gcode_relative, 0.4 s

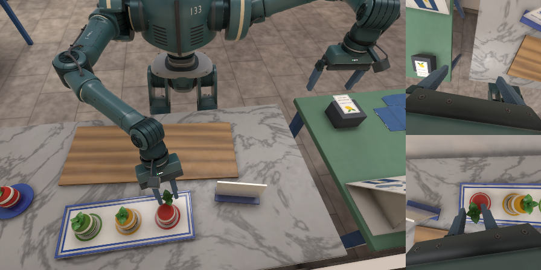R 652 -42 981, 40 14 -91, 32 -95 0, 34. L 399 448 1149, 0 0 -100, 0 -100 0, 110. Base. Camera 870 27 1585, -57 6 -82, 6 100 3

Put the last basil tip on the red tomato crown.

T1 G91 G1 X19.0 Y-9.1 Z-12.9 A0.0 B0.0 C0.0 S33.6
